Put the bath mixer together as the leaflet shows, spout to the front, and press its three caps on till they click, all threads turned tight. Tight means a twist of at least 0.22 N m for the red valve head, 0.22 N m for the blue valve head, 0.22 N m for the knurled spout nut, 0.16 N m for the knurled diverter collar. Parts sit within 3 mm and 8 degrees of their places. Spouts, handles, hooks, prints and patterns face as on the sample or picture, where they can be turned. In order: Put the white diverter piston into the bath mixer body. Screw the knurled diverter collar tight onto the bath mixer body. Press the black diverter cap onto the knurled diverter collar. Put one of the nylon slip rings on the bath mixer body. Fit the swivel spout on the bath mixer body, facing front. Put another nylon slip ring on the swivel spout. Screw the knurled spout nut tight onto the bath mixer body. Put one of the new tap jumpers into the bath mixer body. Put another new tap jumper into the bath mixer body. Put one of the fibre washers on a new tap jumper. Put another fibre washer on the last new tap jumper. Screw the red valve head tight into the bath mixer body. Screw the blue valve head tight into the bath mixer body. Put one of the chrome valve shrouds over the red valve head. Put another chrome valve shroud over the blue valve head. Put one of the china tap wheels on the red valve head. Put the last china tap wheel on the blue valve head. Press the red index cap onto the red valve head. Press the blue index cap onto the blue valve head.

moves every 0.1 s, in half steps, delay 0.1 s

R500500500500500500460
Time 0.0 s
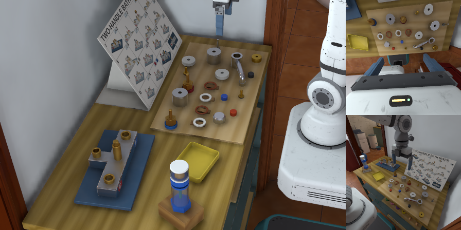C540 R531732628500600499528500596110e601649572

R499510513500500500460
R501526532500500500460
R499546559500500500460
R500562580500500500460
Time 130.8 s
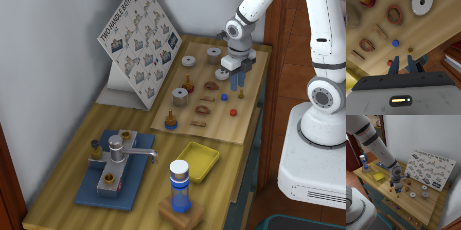C540 R544790624500600499576501564023e582653588

R514504517
hold
hold
hold
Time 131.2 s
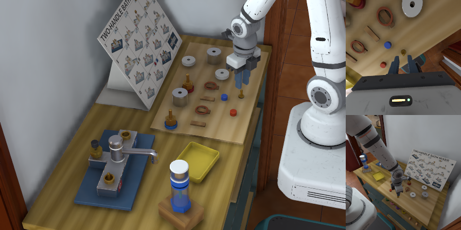C540 R547791627500600500576500565023e583653591

hold
R499518502
R501538503
R501546503
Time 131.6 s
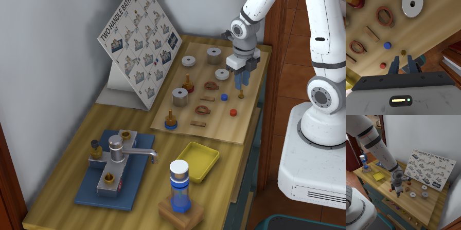C540 R547793627500600500576500565023e582654592

R500538500
R500522500
R500508500
hold
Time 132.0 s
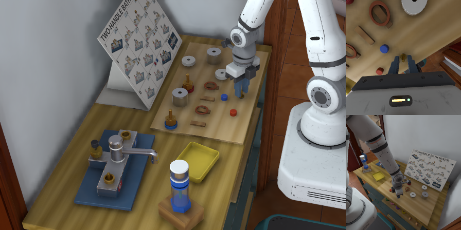C540 R547800627500600500576500565023e576657598

hold
hold
R500500500500500500477
hold
hold
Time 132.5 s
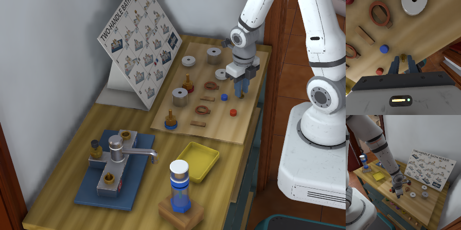C540 R547800627500600500576500565022e576657598

hold
hold
hold
R500494500
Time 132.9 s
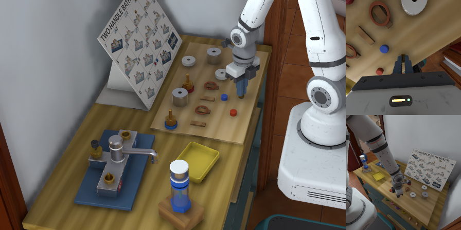C540 R547800627500600500576500565007e576657598

R498474499
R493450496
R471430482
R448424467
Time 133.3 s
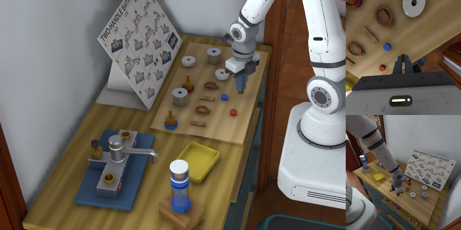C540 R546793626500600500576500565007e579655594

R422440450
R408460443
R401476439
R400482438
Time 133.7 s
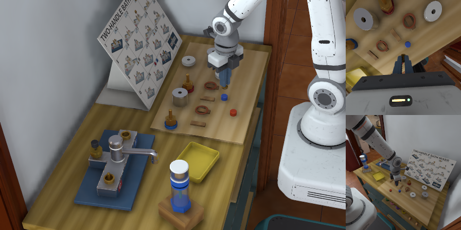C540 R530781616501600501576499565007e582652584

R398484437
R398484437
R398486437
R398486437
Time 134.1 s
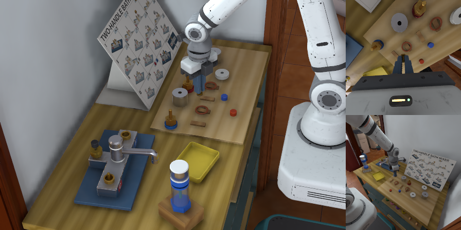C540 R509778603501600501576499565007e574654581

R398486437
R398484437
R400484438
R400486438
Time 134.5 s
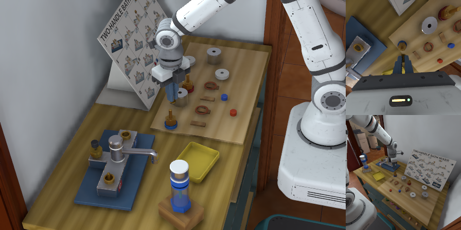C540 R488774591501600501576499565007e562658578

R400494438
R400504438
R405522441
R415538447
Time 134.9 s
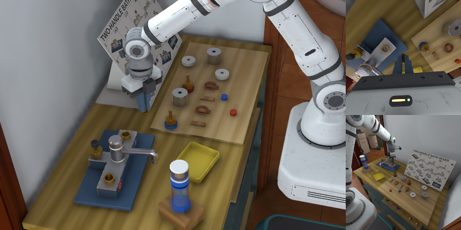C540 R468774578501600501576499565007e549665573

R437546461
R461542476
R482524490
R495508497499500502500
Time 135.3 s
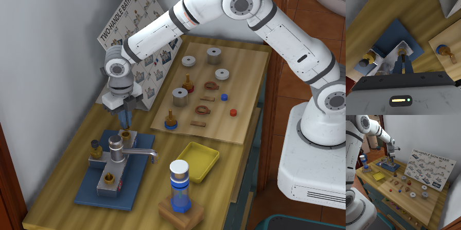C540 R456783570501600501576499565007e536675570

hold
hold
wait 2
R500516500
R499530502
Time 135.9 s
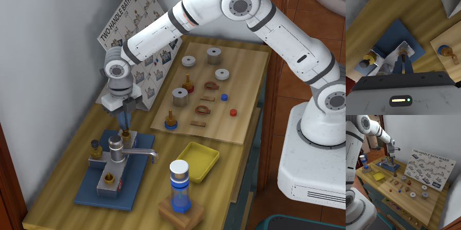C540 R456783570500600500576500565007e535676570

R499536502
R500526500
R501514498
hold
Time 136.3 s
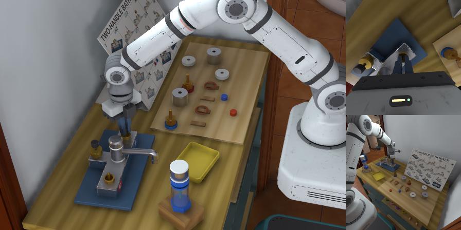C540 R456789570500600500576500565007e533678570

R500500500
hold
R502500501500500500513
hold
hold
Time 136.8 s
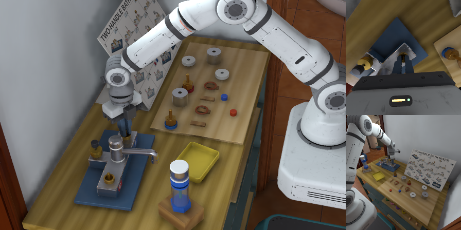C540 R456790570500600500576500565014e533678570

hold
R500496500
R500474500
R505452503500500500536
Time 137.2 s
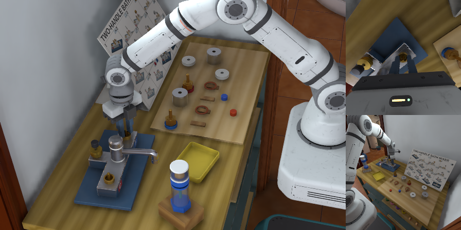C540 R456789570500600500576500565020e533678570

R534442521500496500500
R565450543500492500500
R588466560500492500500
R597482565500490500500
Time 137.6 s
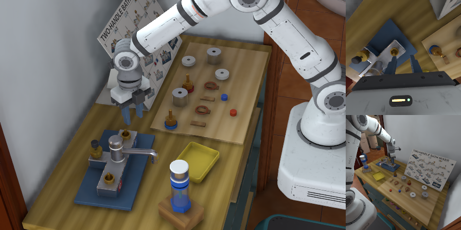C540 R464779576500600500573500568041e541671572

R599494566501490498500
R599498566501490498500
R599502566501490498500
R599508566500490500500
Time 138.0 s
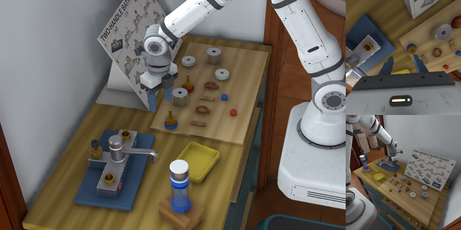C540 R485777590500600500569500573056e555662577

R596524562500492500500
R591540559501492498500
R582558554501490498500
R570566548501490498500
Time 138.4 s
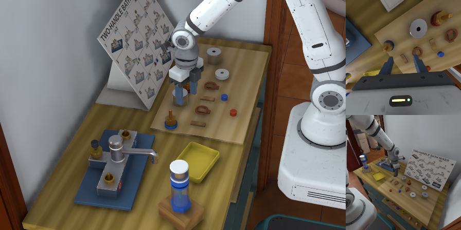C540 R504783602500600500564500577056e565657581

R552562533
R534548521501496498500
R515526510
R504510505500498500500
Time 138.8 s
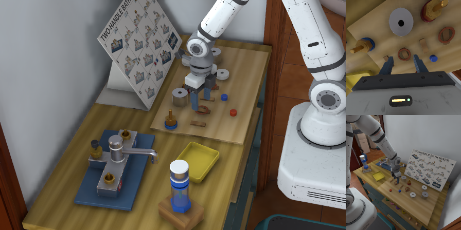C540 R514795609500600500560500580056e563659587

R500500500
hold
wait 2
R500514500
R500526500
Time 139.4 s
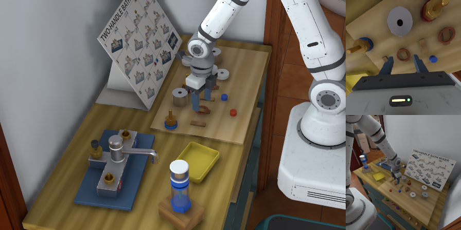C540 R514795609500600500560500580056e562660588

R500532500
R500526500
R500516500
R500506500
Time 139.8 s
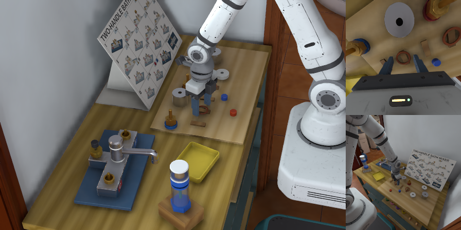C540 R514801609500600500560500580056e558662590

hold
hold
hold
R500500500500500500480
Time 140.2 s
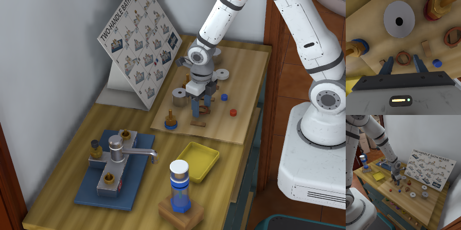C540 R514802609500600500560500580056e557663590

hold
hold
hold
hold
hold
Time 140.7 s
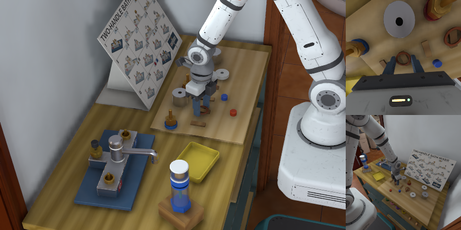C540 R514802609500600500560500580042e557663590

R500494500500500500493
R500472500500500500504
R497444496
R486416481
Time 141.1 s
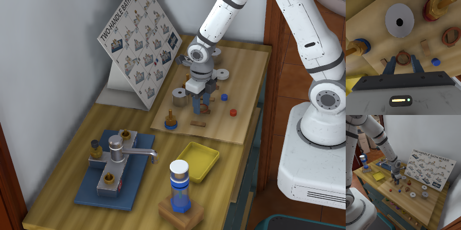C540 R514798609500600500560500580042e559662589

R469404460
R450416438
R434440420
R425462408
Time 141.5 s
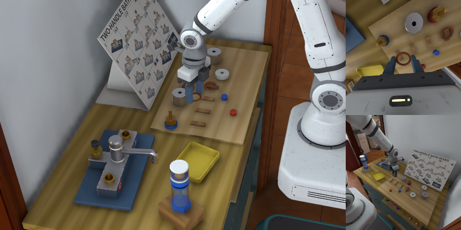C540 R506781599500600500560500580042e569656581

R422474405
R422478402
R422478402
R422478402
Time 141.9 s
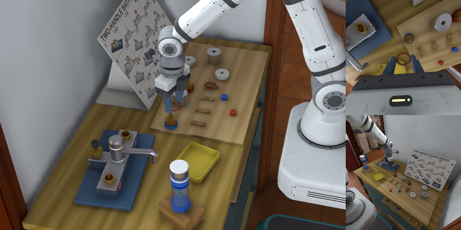C540 R490775580501600500560499580042e564657574

R421478404
R421478404
R421478404
R421478404
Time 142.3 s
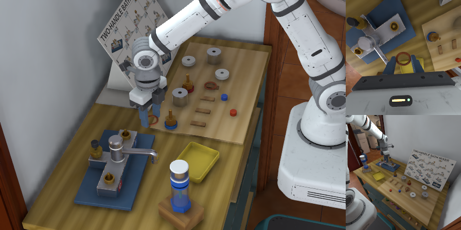C540 R474770560501600500560499580042e554662567

R422480405
R422490405
R422508405
R431538414
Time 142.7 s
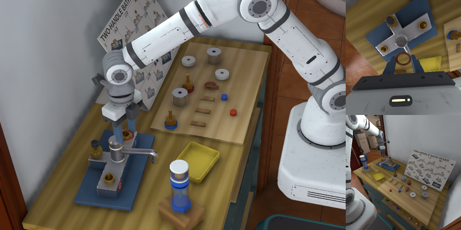C540 R458767540501600500560499580042e543670558

R442564427
R463570452
R478558474
R491532491
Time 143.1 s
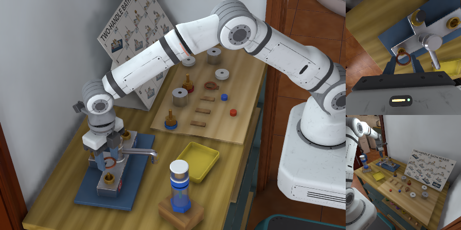C540 R447779527501600500560499580042e531683550

R498512499
hold
hold
hold
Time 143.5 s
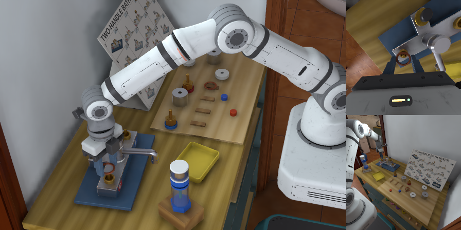C540 R447782526500600500560500580042e529686549

hold
R502516501
R502534501
R500544500
R500540500
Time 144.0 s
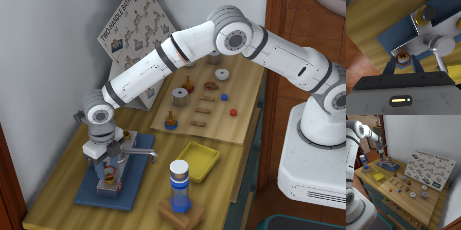C540 R447786526500600500560500580042e528687549

R501534498
R501526498
R500514500
hold
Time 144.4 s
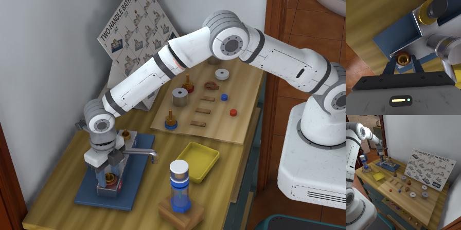C540 R447793526500600500560500580042e526689548

hold
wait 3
R500500500500500500512
hold
hold
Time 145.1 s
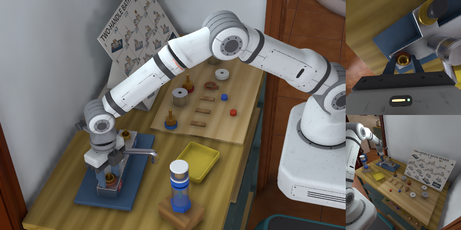C540 R447793526500600500560500580042e526690548

hold
R501486498
R500460500
R503426504
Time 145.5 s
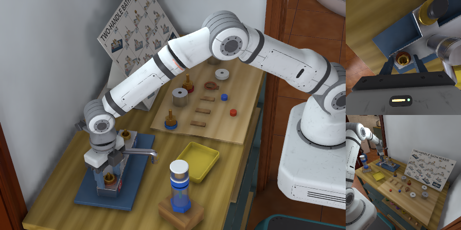C540 R447792526500600500560500580054e526689548

R508400511
R520394527500500500503
R536408552
R551438578
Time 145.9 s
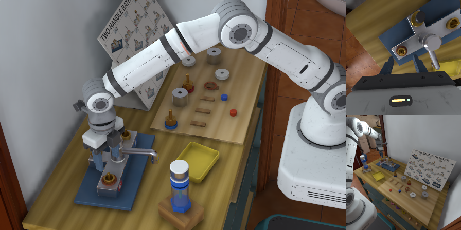C540 R448774529500600500560500580054e532681551

R562474596
R568500601
R569510602
R567510603
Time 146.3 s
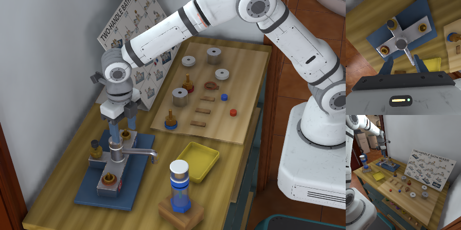C540 R460767547500600500560500580057e544669560

R567510603
R567512603
R569512602
R568512604
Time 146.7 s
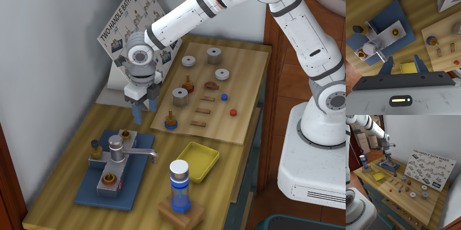C540 R474769568500600500560500580057e554662569

R568512604
R568512604
R569512602
R569510602
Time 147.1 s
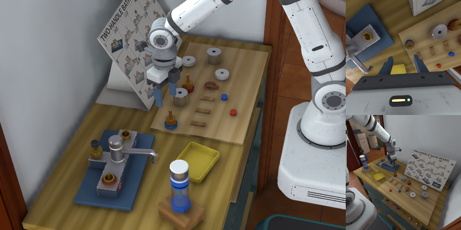C540 R488772589500600499560501580057e562658577

R567512603
R567514603
R567518603501498498500
R565526602
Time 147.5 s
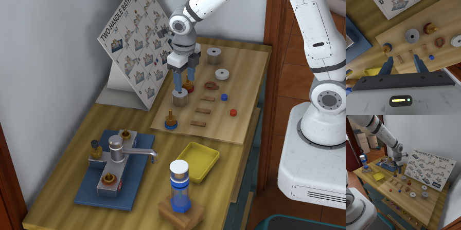C540 R502774610500600499560501580057e569656584

R562540598
R557556591
R553572582
R542574564
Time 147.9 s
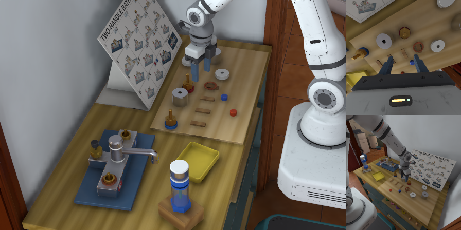C540 R515782630500600499559501581057e570658593

R528562545
R516540525
R508518511
hold
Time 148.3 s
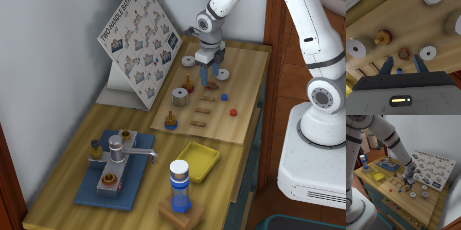C540 R522795640500600499559500581057e565663603

hold
R498500499
hold
R500502500
R500514500
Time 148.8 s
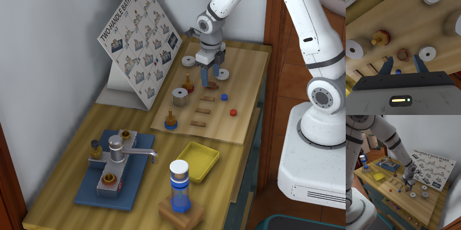C540 R522795641500600500559500581057e565663603

R500526500
R500530500
R500526500
R500516500
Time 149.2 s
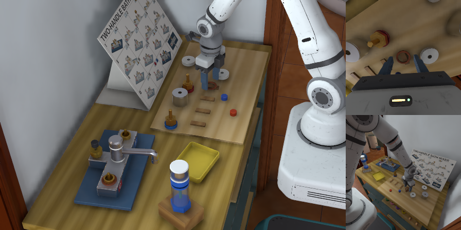C540 R522800641501600500559500581057e563665605

R500506500
hold
hold
hold
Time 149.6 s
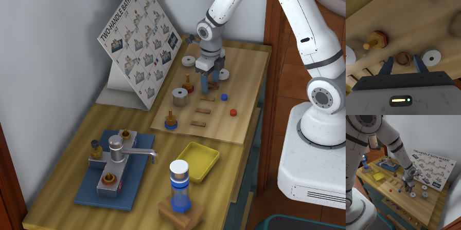C540 R522802641500600500559500581057e561666606

R500500500500500500479
hold
hold
hold
hold
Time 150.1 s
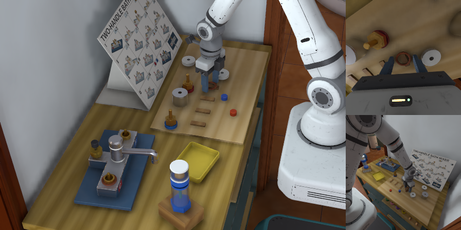C540 R522802641500600500559500581049e562666606

hold
R500494500
R498474499500500500493
R494448494500500500504
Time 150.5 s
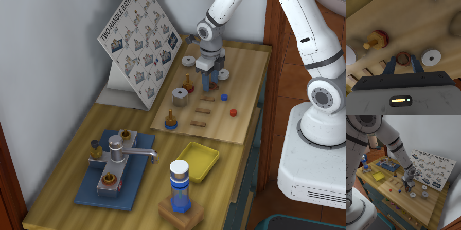C540 R522801641500600500559500581042e562666606

R478428474
R457422454
R436436433
R424454422
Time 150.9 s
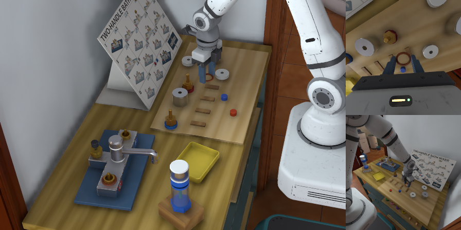C540 R518788636500600500559500581042e567660598

R419470414
R417476413499500502500
R417478413
R417478413
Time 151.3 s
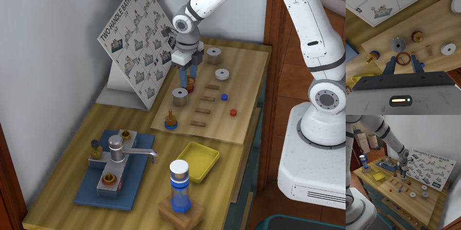C540 R502781619501600500559499581042e563659589

R417478413
R417478413
R419478414
R417478413
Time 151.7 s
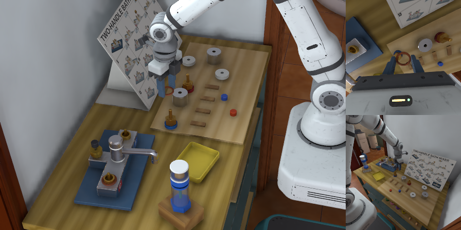C540 R485776601501600500559499581042e556662582

R418484412
R418496412
R423516416
R429534426
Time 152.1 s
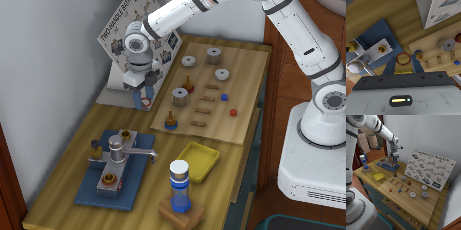C540 R468773583501600500559499581042e547667575

R446542445
R466540466
R486524483
R496508495
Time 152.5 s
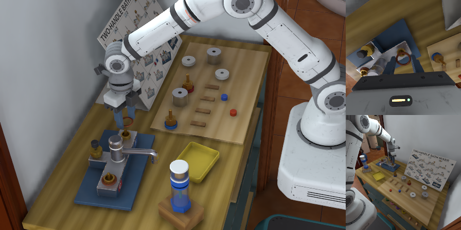C540 R456781571501600500559499581042e536675570

hold
hold
hold
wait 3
R500516500
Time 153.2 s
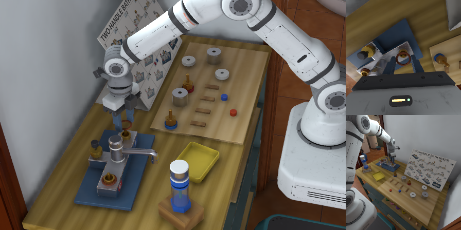C540 R456782570500600500559500581042e536675570

R500534500
R500542500
R500538500
R500534500
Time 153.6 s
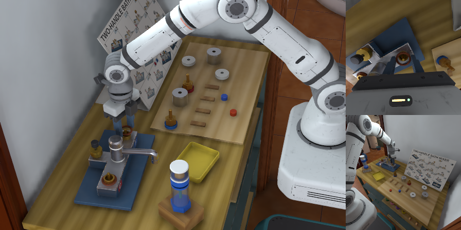C540 R456788570500600500559500581042e533677570

R500526500
R500514500
hold
hold
